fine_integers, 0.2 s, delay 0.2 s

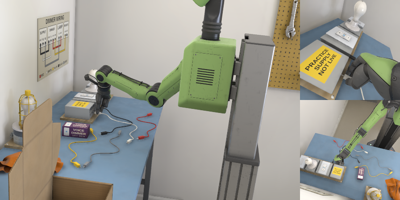R 580 -419 44, 9 24 -97, 7 -97 -24, 6, tips 14 35 124, 22 56 126, 6 56 125, -10 43 55. Base. Camera -21 1340 701, 18 -94 -30, -97 -22 9
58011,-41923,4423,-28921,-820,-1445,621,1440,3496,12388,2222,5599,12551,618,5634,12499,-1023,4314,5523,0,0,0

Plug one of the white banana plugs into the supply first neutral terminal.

58650,-41865,4477,-28837,-797,-1428,0,1761,6057,11317,2044,4241,11972,537,4450,11913,-1021,4318,5516,1,0,2
